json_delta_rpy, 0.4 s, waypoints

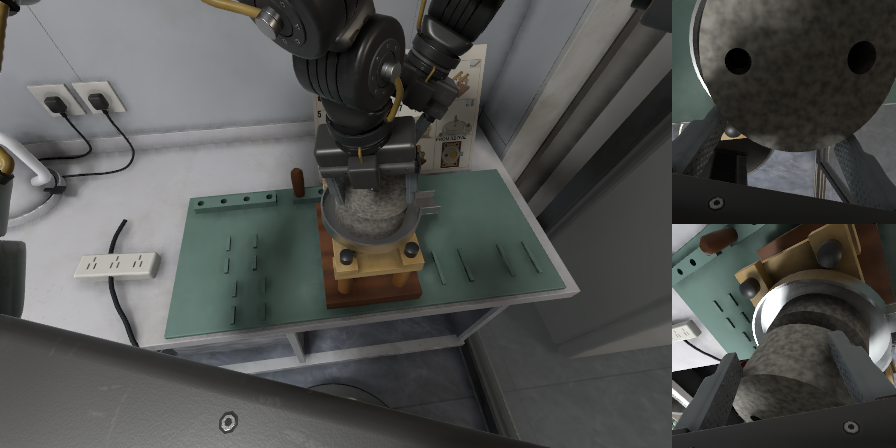R 540 25 1043, -23 37 -90, 5 -92 -38, 73. L 416 22 1045, 15 -18 -97, 9 -98 20, 89. Base. Head 12 55. Camera 123 15 1382, 56 12 -82, 21 -98 0

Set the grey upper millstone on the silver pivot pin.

{"right": {"position": {"x": -14.3, "y": 5.9, "z": -14.7}, "rotation": {"roll": 1.3, "pitch": 3.1, "yaw": 1.5}, "grip": 0.64}, "left": {"position": {"x": 15.7, "y": 3.0, "z": -11.7}, "rotation": {"roll": -1.3, "pitch": -3.4, "yaw": 0.9}, "grip": 0.78}}
